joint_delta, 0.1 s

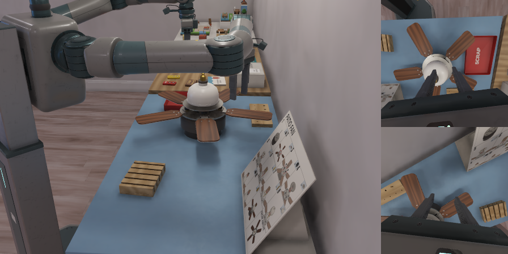R joints 96 59 -91 98 -86 94 121, 605 -401 258, 0 0 -100, -99 -15 0, 66. L joints 104 4 -92 76 -76 92 -148, 630 -78 334, 1 -1 -100, 64 77 0, 50. Torso joints 714. Base. Camera -436 -1312 771, 59 68 -43, 75 -66 -1

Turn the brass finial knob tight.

R500501500501500500500500 L509609490611510498660500 B500500500
